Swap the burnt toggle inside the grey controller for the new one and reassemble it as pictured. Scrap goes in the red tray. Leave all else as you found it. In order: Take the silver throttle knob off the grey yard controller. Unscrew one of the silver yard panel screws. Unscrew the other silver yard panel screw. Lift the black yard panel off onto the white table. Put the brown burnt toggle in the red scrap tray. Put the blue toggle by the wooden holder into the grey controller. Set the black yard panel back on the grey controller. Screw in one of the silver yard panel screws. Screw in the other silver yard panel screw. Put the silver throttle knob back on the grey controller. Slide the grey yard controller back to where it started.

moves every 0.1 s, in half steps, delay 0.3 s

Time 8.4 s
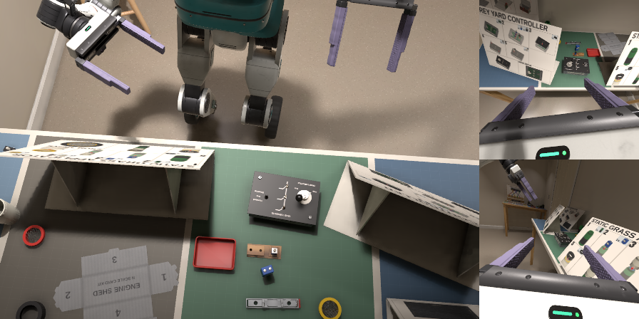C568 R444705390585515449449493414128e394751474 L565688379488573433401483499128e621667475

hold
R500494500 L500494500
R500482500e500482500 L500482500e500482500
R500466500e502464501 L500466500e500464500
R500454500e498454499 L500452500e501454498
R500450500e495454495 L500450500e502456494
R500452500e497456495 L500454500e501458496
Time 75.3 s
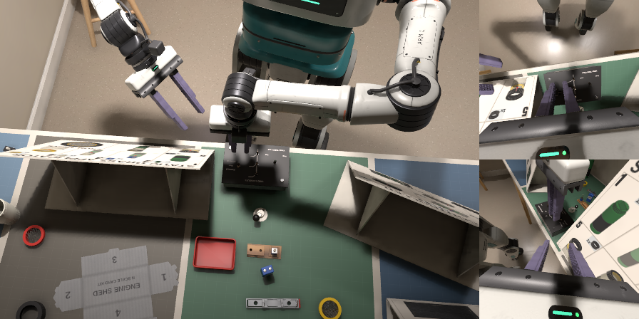C568 R471726367553572455435500424050e403667464 L500735352500600500600500493019e573655340

L486516510500598500500
L493526505500586500500
L498534500500574500500
L500532500500558500500
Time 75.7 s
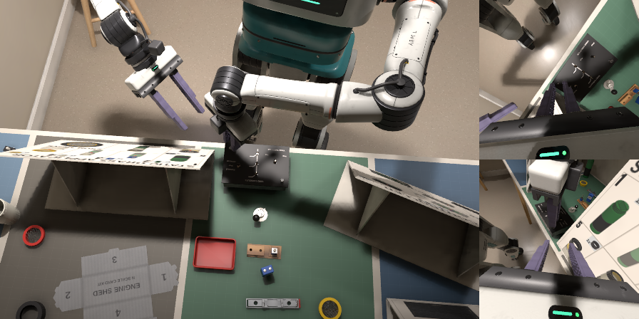C568 R471726367553572455435500424050e403667464 L494736356500600500556500417019e567657341

L500524500500542502500
L500512500500522502500
hold
hold
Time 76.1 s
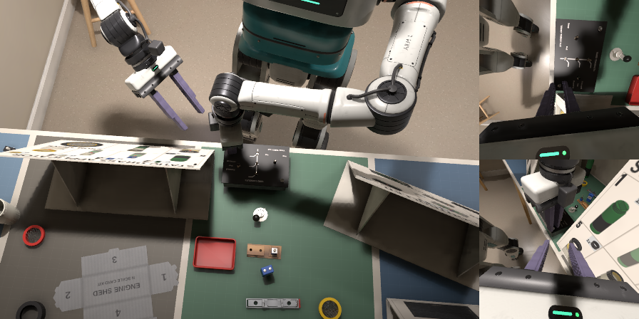C568 R471726367553572455435500424050e403667465 L494743356500600500509500400019e566662341

L500500500500500500480
hold
hold
hold
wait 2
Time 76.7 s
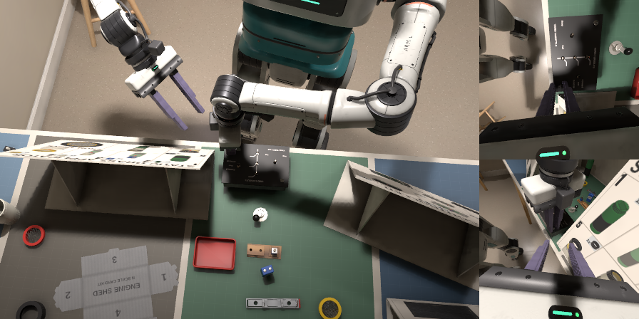C568 R471726367553572455435500424050e403667465 L494744356500600500502500400019e566663341

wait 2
L500500502500496500500
L500500502500480500500
L500500500500460500500e496494501
L500500500500428500500
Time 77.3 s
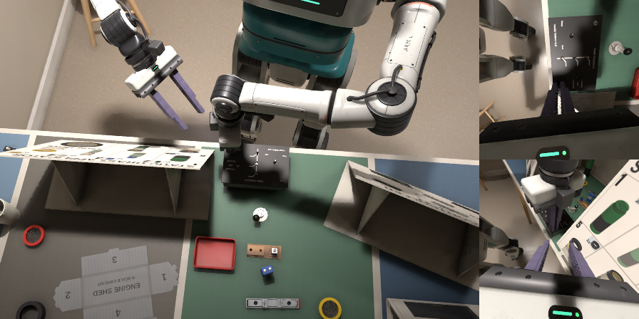C568 R471726367553572455435500424050e403667465 L494744356500600500502500400007e566663341

L500500500500400500500
L500500500502386500500
L500500500502382500500
L500500500500382500500
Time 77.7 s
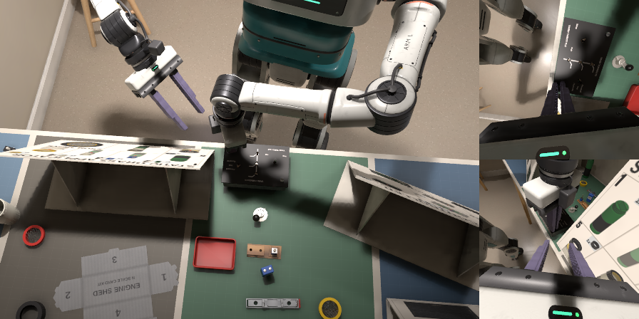C568 R471726367553572455435500424050e403666464 L494744356500600499534500406007e566662341

L500500500500382500500e498488502
L500500500500380500500
L500500500500380500500
L500500500500382500500
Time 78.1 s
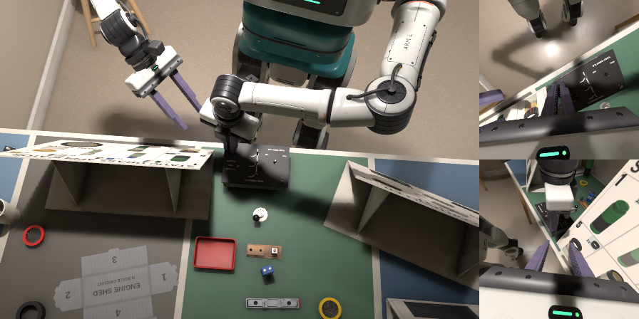C568 R471726367553572455435500424050e403667464 L494744356500600500594500465007e566661342

L500500500500382500500
L502500500500380500500
L502500500500380500500
L502500500500380500500
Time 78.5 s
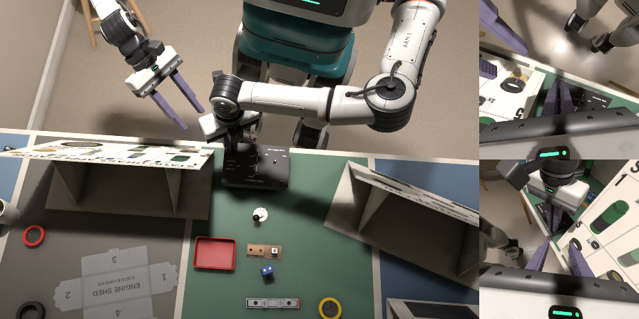C568 R471726367553572455435500424050e403667464 L494743356500600500586500551007e565660342

L500500500500382500500
L500500500500382500500
L500500500500380500500
L500500500500380500500e500484502
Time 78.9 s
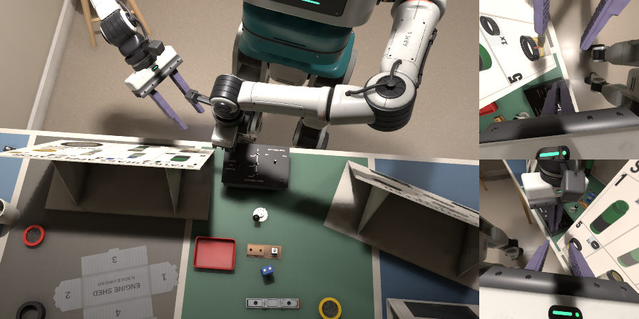C568 R471726367553572455435500424050e403667465 L494743356500600500513500599007e565659342

L500500500500382500500
L500500500500382500500
L500500500500380500500
L500500500500380500500
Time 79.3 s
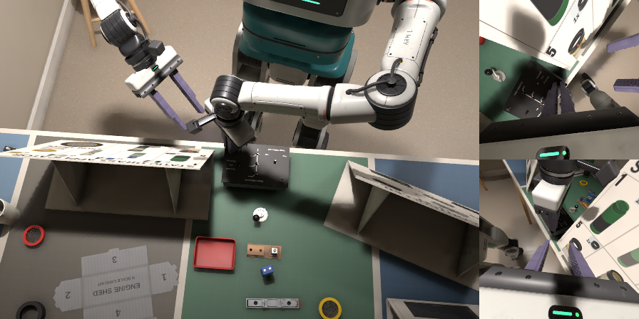C568 R471726367553572455435500424050e403667464 L494743356500600500439500579007e565657342

L500500500500382498500
L500500500500384498500
L500500500500390500510
L500500500500414500509
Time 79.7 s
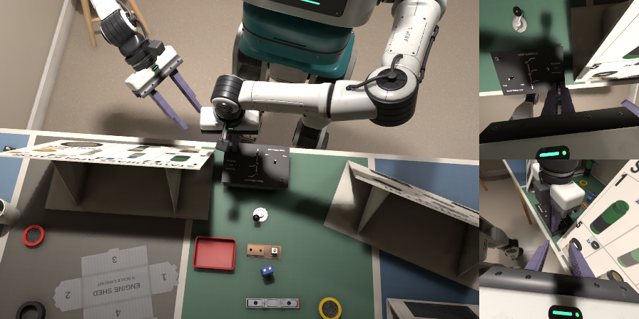C568 R471726367553572455435500424050e403667465 L494743356499600500400499490007e565655342

L500500500500446500500
L498500500500490500500
L500502500500532500500
L500500502500572500500
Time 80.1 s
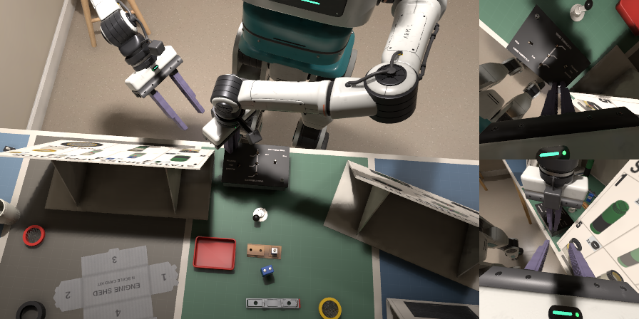C568 R471726367553572455435500424050e403667465 L494743356500600500436500423007e564653343

L500500500500600500500
L500500500500614500500
L500500500500618500500
L500500500500620500500
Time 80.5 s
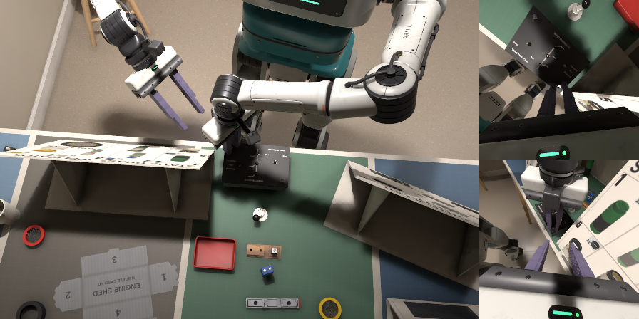C568 R471726367553572455435500424050e403667465 L494743356500600500423500436016e564654343

L500500498500620500500
L500500498500618500500
L500500500500618500500e500500500
L500500500500620500500
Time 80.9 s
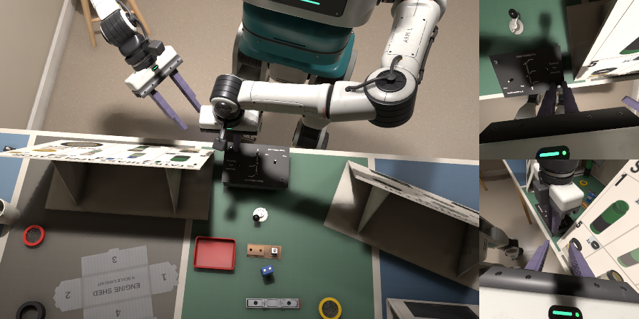C568 R471726367553572455435500424050e403667465 L494743356500600500400500507016e565656342

L500500500500620500500
L500502500500618500500
L500500500500618500500
L500500500500620500500
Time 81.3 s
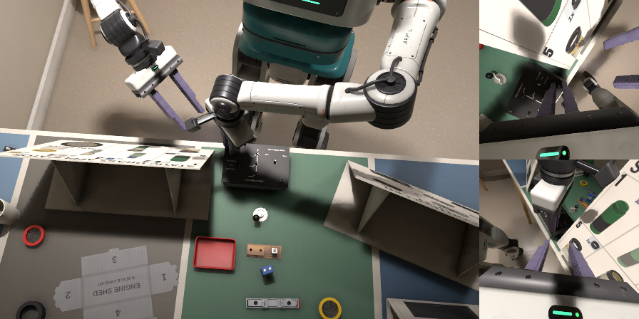C568 R471726367553572455435500424050e403667465 L494743356500600500453500588016e565657342

L500500500500620500500
L500500500500618500500
L500500500502618500500
L500500500500620500500
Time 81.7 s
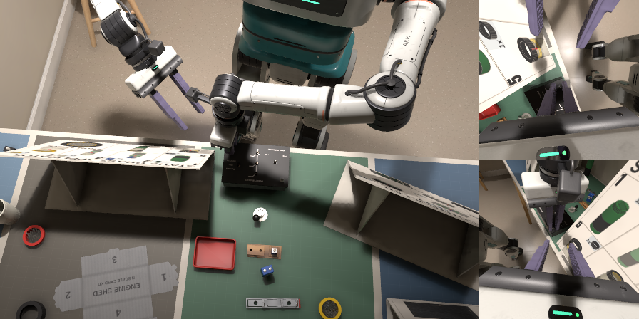C568 R471726367553572455435500424050e403667465 L494743356500600500540500592016e565659342

L500500500500620500500
L500500502500618500500
L500500500500618500500
L500500500500620500500
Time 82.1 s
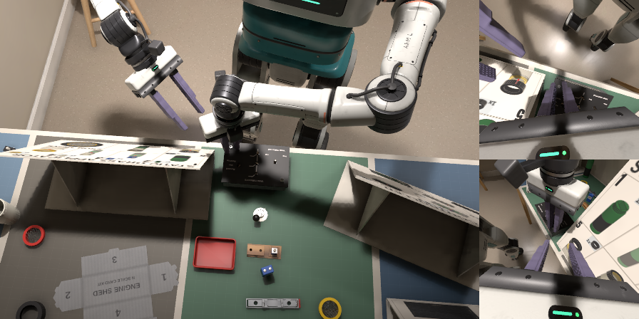C568 R471726367553572455435500424050e403667465 L494743356500600500597500526016e566661342

L500500500500620500500
L500500500500616500500
L500500500498610500484e496498501
L500500500498586500500
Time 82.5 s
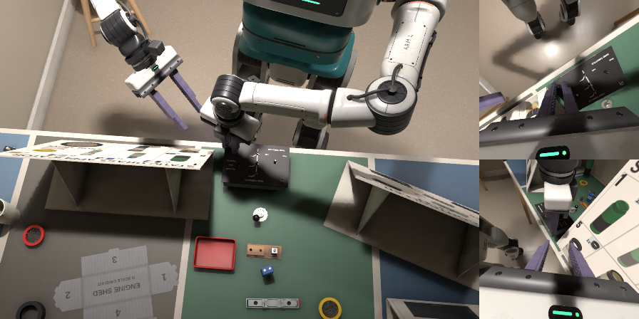C568 R471726367553572455435500424050e403667464 L494743356500600500587500450016e566662341

L500500500500556500500
L500502500500528500500
hold
L500500500
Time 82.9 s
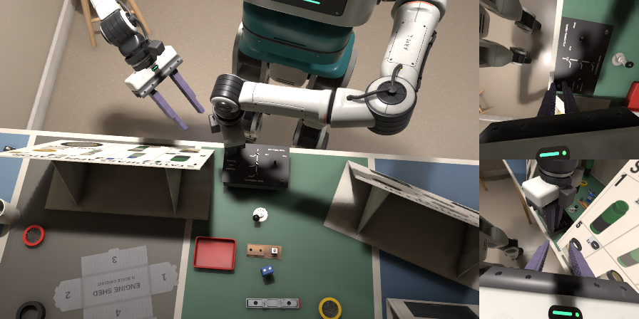C568 R471726367553572455435500424050e403667464 L494743356500600500515500401016e566662341

hold
hold
hold
L500500500500482500500
L500500500500458500500
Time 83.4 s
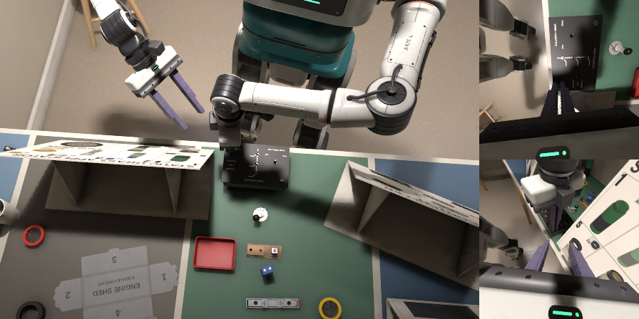C568 R471726367553572455435500424050e403667464 L494743356500600500503500400007e566662341

L500500500500426500500
L500500500500400500500
L500500500500386500500e498490502
L500500500502382500500
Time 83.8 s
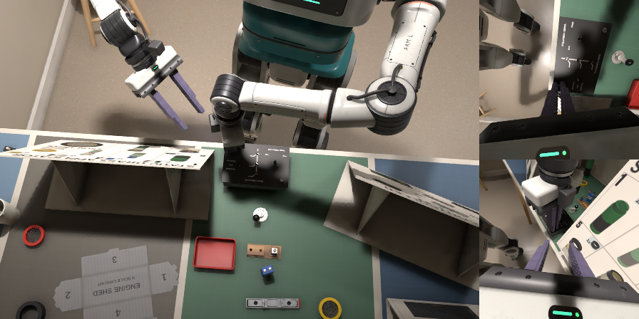C568 R471726367553572455435500424050e403667464 L494743356500600500518500402007e566662341

L500500500502382500500
L500500500500382500500
L500500500500380500500
L500500500500380500500
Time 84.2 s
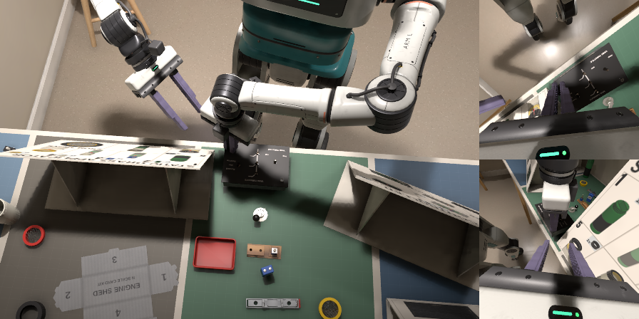C568 R471726367553572455435500424050e403667465 L494743356500600500589500455007e566661342

L500500500500380500500
L500500500500382500500
L500500500500382500500
L500500500500380500500
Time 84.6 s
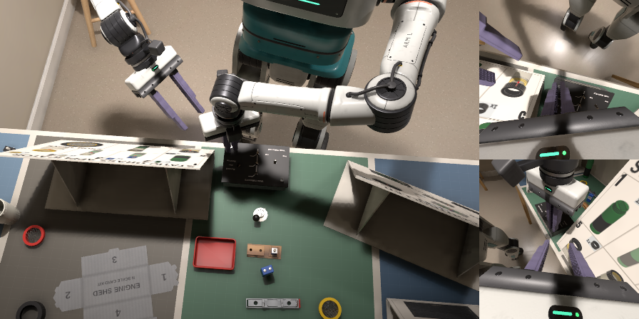C568 R471726367553572455435500424050e403667465 L494743356500600500591500542007e566660342

L500500500500380500500
L498500500500382500500
L498500500500382500500e498488502
L498500500500380500500
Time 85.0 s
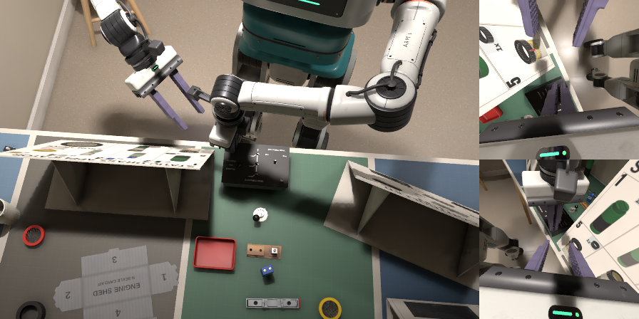C568 R471726367553572455435500424050e403667465 L494743356500600500534500594007e565659342

L498500500498380500500
L500500500498380500500
L500500500500382500500
L500500500500382500500
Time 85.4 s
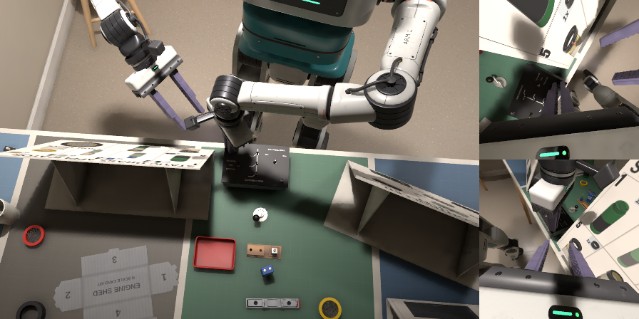C568 R471726367553572455435500424050e403667464 L494743356500600501448500585007e565657342

L500500500500380500500
L500500500500380500500
L500500500500384500500
L500500500500390500510
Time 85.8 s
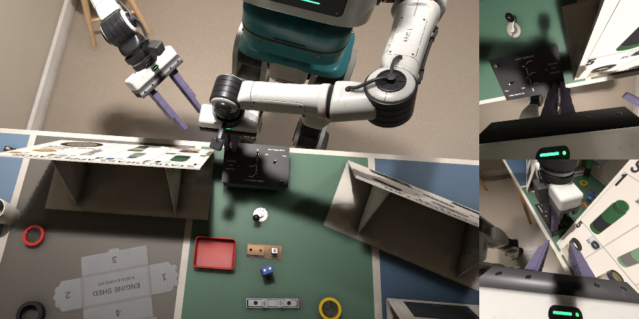C568 R471726367553572455435500424050e403667465 L494743356500600500400500502007e565656342

L500500500500414500509e493484505
L500500500500446500500
L502502500500492500500
L500500500500534500500
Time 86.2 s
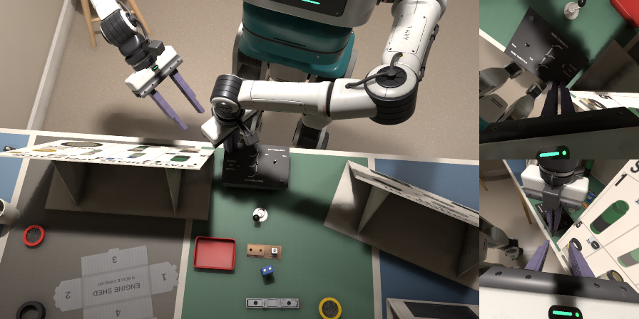C568 R471726367553572455435500424050e403667465 L494743356500600500426500432007e565654343

L500500500500572500500
L500500500500600500500
L500500500500614500500
L500500498498618500500
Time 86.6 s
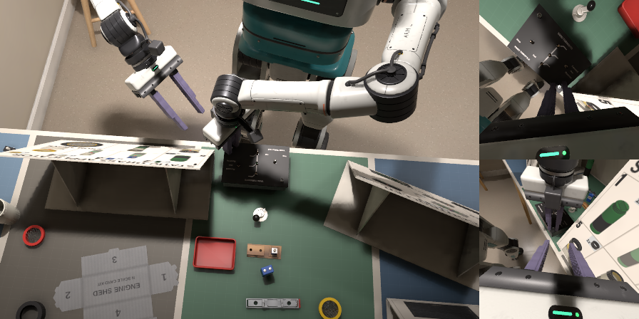C568 R471726367553572455435500424050e403667465 L494743356500600500429500429016e564653343

L500500500500618500500
L500500500500618500500
L500500498500618500500
L500500500500620500500
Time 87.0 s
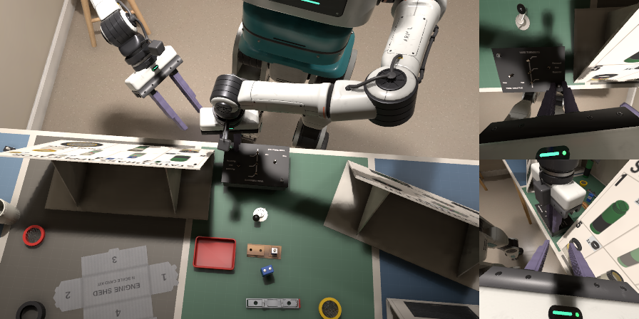C568 R471726367553572455435500424050e403667465 L494743356500600500400500507016e565655342

L500500500500620500500
L500500500500618500500
L500500500500618500500
L500500500500620500500
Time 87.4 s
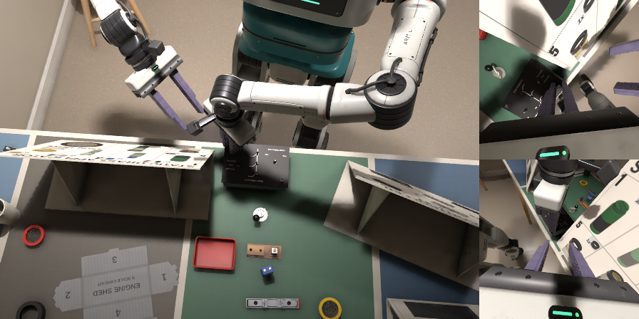C568 R471726367553572455435500424050e403667465 L494743356500600500443500582016e565658342

L500500500500620500500
L500500500500620500500
L500502500500618500500e500500500
L500500500500618500500
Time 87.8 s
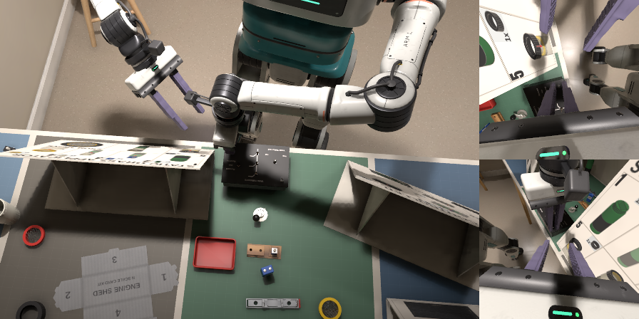C568 R471726367553572455435500424050e403667465 L494743356500600500529500596016e565659342

L500500502500620500500
L500500500500620500500
L500500500500618500500
L500500500500618500500
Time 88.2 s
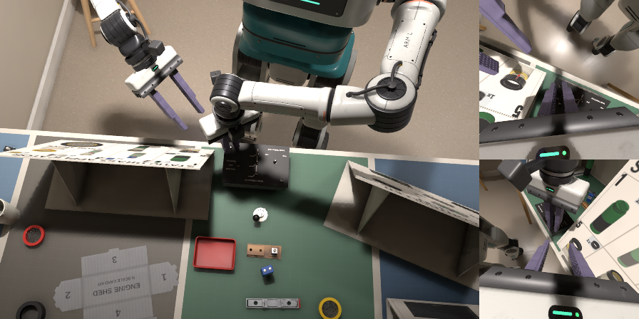C568 R471726367553572455435500424050e403667465 L494743356500600499593500537016e566660342

L500500500500620498500
L500500500500620498500
L500500500500616500500
L500500500500610500484
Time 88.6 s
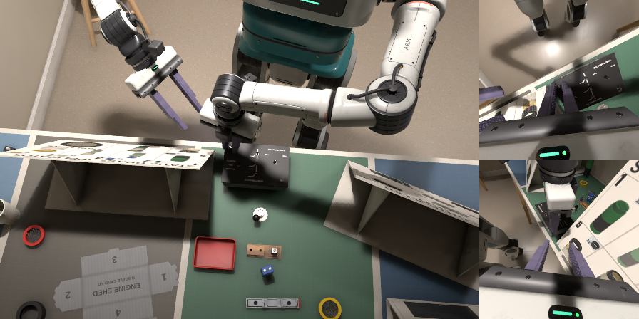C568 R471726367553572455435500424050e403667465 L494743356500600500587500450016e566661341

L500500500500586500500
L500500500500556500500
L500500500500528500500
hold
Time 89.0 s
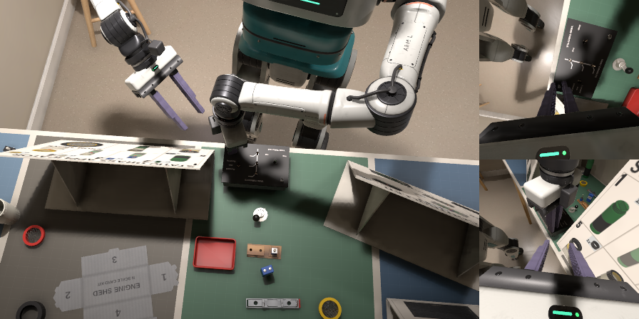C568 R471726367553572455435500424050e403667465 L494743356500600500529500404016e566662341

hold
hold
hold
L500500500500480500500
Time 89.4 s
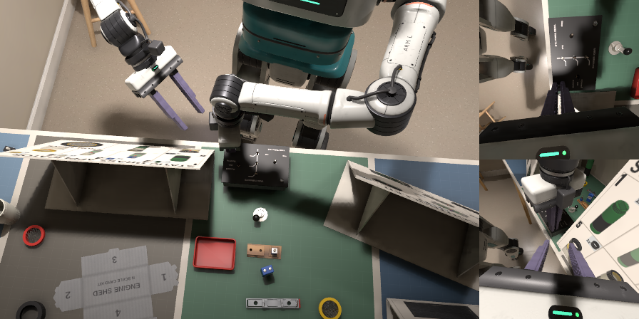C568 R471726367553572455435500424050e403667465 L494743356500600500502500400007e566663341

L500500500500458500500
L500500500500426500500e500494500
L500500500500400500500
L500500500500388500500
L500500500500382500500
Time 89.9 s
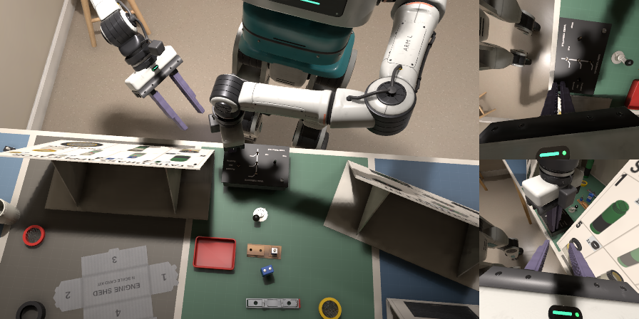C568 R471726367553572455435500424050e403667465 L494743356500600500525500403007e566663341

L500500500500380500500
L500500500500382500500e498488502
L500500500500382500500
L500500500500380500500
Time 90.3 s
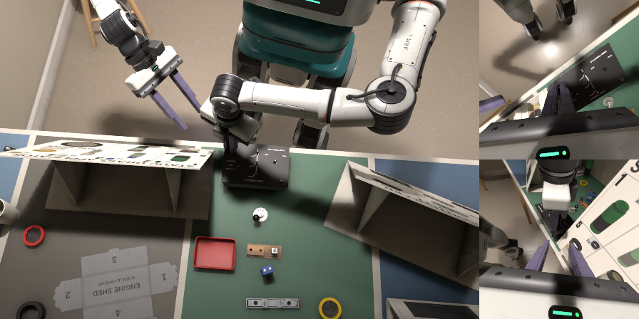C568 R471726367553572455435500424050e403666464 L494743356500600500589500455007e566662341

L500500500500380500500
L500500500500382500500
L500500500500382500500
L500500500500380500500
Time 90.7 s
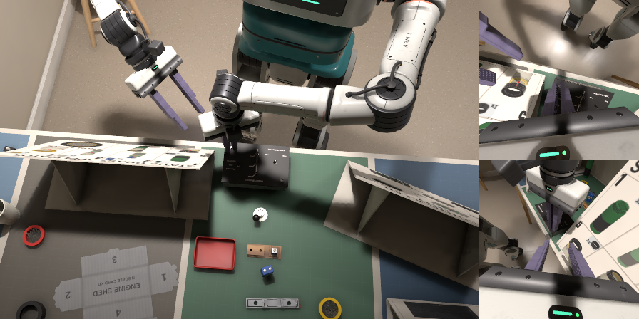C568 R471726367553572455435500424050e403667464 L494743356500600500591500542007e565660342

L500500500500380500500
L502500500500382500500
L502500500500382500500
L500500500500380500500
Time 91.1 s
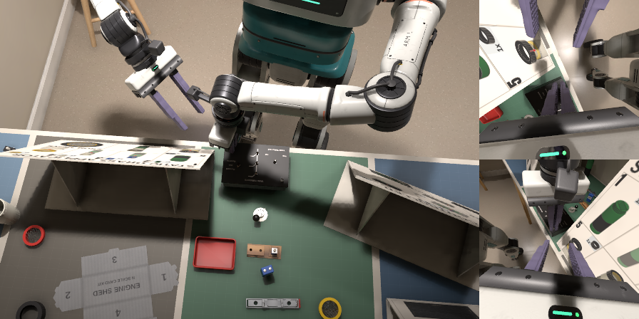C568 R471726367553572455435500424050e403667464 L494743356500600500535500594007e565659342

L500500500500380500500
L500500500500380498500e495486503
L500500500500382498500
L500500500498382500500
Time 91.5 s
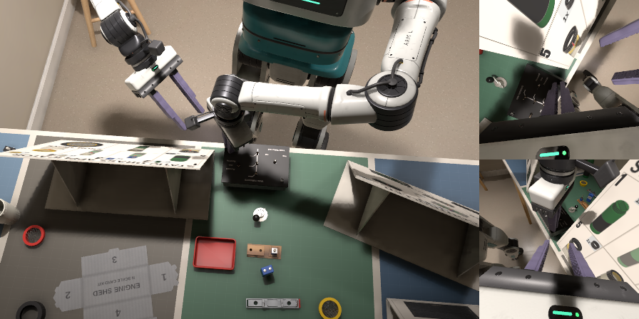C568 R471726367553572455435500424050e403667465 L494743356500600500439499579007e566658342

L500500500498380500500
L500500500500380500500
L500500500502384500500
L500500500500390500510
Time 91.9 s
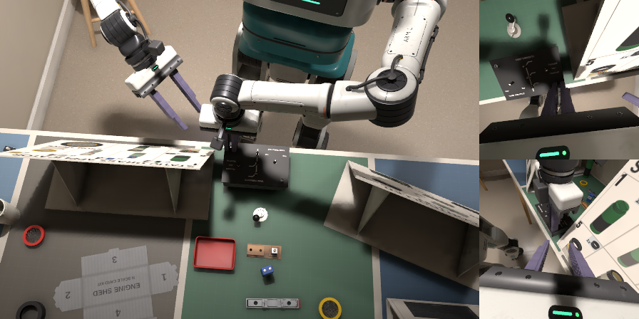C568 R471726367553572455435500424050e403667464 L494743356500600500400500502007e565656342

L500500500500414500509
L500500500500446500500
L502502500500490498500
L500500500500532500500
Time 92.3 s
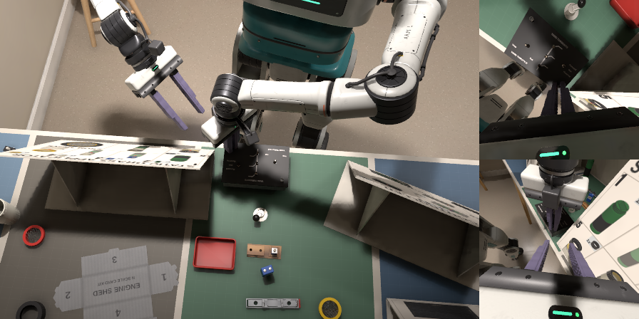C568 R471726367553572455435500424050e403667464 L494743356500600500426500432007e565654343

L500500500500572500500
L500500500500602500500
L500500500500614500500
L500500500500618500500
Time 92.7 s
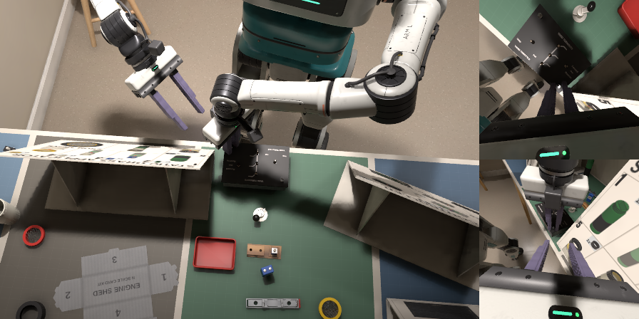C568 R471726367553572455435500424050e403667464 L494743356500600500430500429016e564653343

L500500500500620500500
L500500500500618500500
L500500500500618500500
L500500500500620500500e500502500
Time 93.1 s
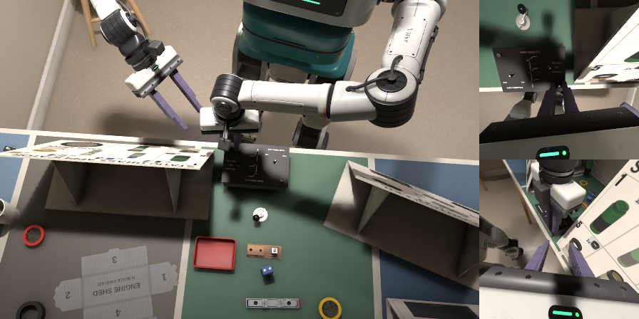C568 R471726367553572455435500424050e403667464 L494743356500600500400500507016e565656342

L500500500500620500500
L500500500500618500500
L500500500500618500500
L500500500500620500500
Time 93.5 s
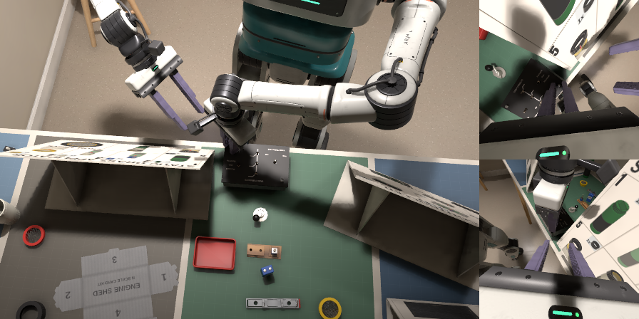C568 R471726367553572455435500424050e403667464 L494743356500600500434500576016e565657342

L500500500500620500500
L500500500500618500500
L500500500500618500500
L500502500500620500500
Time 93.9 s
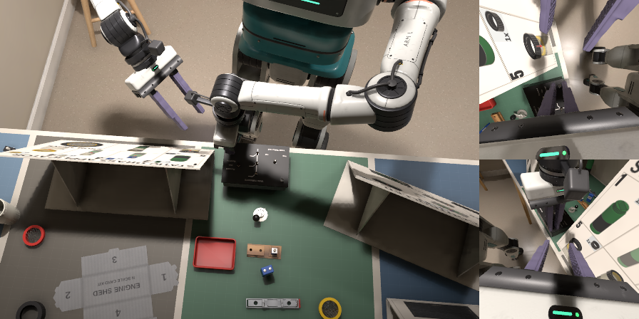C568 R471726367553572455435500424050e403667465 L494743356500600500529500596016e566659342

L500500500500620500500
L500500500500620500500
L500500500500618500500
L500500500500618500500
